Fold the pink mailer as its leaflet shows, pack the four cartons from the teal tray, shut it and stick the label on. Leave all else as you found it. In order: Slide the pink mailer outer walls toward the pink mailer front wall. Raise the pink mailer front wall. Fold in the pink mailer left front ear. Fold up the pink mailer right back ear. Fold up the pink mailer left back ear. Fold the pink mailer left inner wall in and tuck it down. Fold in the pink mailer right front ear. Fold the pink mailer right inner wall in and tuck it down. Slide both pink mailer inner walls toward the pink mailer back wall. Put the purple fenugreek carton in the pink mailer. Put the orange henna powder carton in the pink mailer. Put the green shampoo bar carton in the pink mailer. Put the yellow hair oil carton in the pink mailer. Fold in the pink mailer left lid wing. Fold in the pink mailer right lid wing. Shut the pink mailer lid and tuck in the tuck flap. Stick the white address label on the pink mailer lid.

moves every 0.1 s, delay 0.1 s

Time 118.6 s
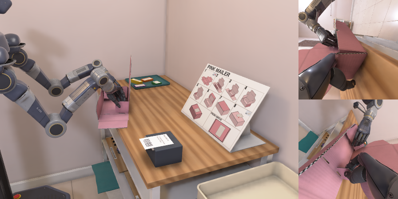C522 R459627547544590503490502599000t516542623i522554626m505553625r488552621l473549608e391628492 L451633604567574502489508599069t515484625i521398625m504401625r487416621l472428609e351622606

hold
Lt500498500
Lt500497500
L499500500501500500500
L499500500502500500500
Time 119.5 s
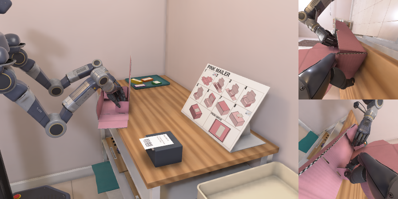C522 R459627547544590503490502599000t516542623i521554626m507553625r488551621l473549608e391628492 L452633604567575503488506599063t515477625i521398625m504401625r487416621l472428609e351622606

hold
Lt500497500
Lt499497500
hold
Lt500497500
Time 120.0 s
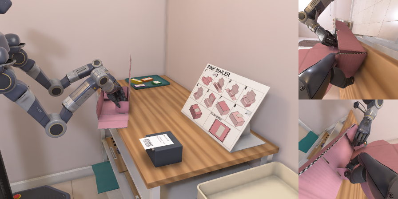C522 R459627547544590503490502599000t516542623i521554626m507553625r488551621l473549608e391628492 L452633604567575503488506599058t515473625i521398625m504401625r487416621l472428609e351622606

Lt500497500
Lt500497500
Lt500497500
Lt500497500
hold
Lt500498500
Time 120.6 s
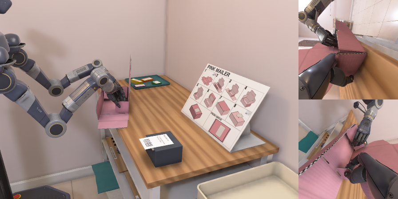C522 R459627547544590503490502599000t516542623i521554626m507553625r488551621l473549608e391628492 L452633604567575503488506599053t515468625i521398625m504401625r487416621l472428609e351622606

Lt500497500
hold
Ri498476487m497487493r501494497 Lt500497500
Lt500497500
Lt500497500
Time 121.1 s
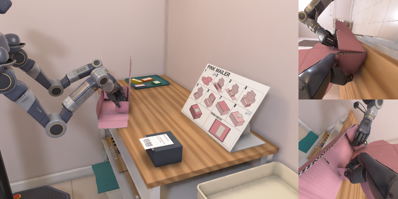C522 R459627547544590503490502599000t515542623i521554626m501553624r488551621l473549608e391628492 L452633604567575503488506599050t515464625i521398625m504401625r487416621l472428609e351622606

Rm504490495 Lt500496500
R499501498
Lt499496500
Rt505537477i498475487m502488494 Lt499496499
